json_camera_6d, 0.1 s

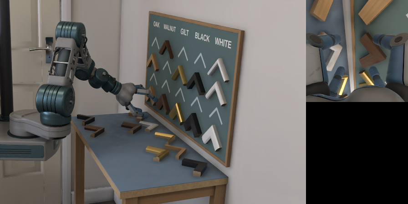R -29 14 1942, 78 44 44, 61 -42 -67, 99, tips 0 -59 158, 59 0 158, 0 59 158, -58 0 158. Base. Camera 641, 5 -96 -27
{"arm": {"position": [-0.029, 0.014, 1.942], "rotation": [0.112, -0.792, 0.600, 0.611, -0.421, -0.670], "gripper": 0.099, "thumb": [0.000, -0.059, 0.158], "index": [0.059, 0.000, 0.158], "middle": [0.000, 0.059, 0.158], "ring": [-0.058, 0.000, 0.158]}, "base": [0.000, 0.000, 0.000]}

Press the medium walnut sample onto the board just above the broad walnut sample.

{"arm": {"position": [-0.036, 0.017, 1.942], "rotation": [0.201, -0.728, 0.655, 0.713, -0.350, -0.608], "gripper": 0.099, "thumb": [0.000, -0.059, 0.158], "index": [0.059, 0.000, 0.158], "middle": [0.000, 0.059, 0.158], "ring": [-0.058, 0.000, 0.157]}, "base": [0.000, 0.000, 0.000]}
